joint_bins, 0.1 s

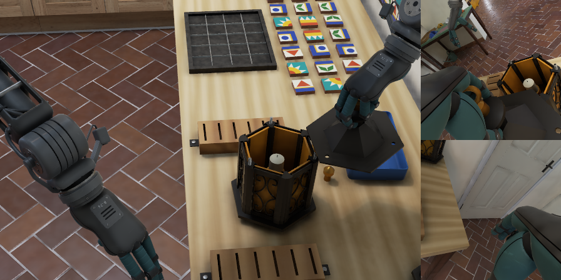R joints -45 15 0 119 13 -35 -4, 265 -260 1005, 1 0 -100, 98 17 1, 96, tips 15 -12 123, 21 106 124, 4 106 125, -13 107 122. L joints 42 68 -89 108 99 -37 -78, 310 233 1054, 1 1 -100, 12 99 1, 25, tips 15 -27 122, 23 -70 124, 5 -63 122, -10 -43 56. Torso joints 701. Base. Camera 733 -499 1752, -55 47 -69, 65 76 0

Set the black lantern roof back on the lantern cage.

128 128 128 128 128 128 128 255 128 128 128 128 128 128 128 128 128 128 128 128 128 129 122 139 111 134 145 26 128 128 128 128 128 128 128 127 129 128 128 128 128 128 128 128
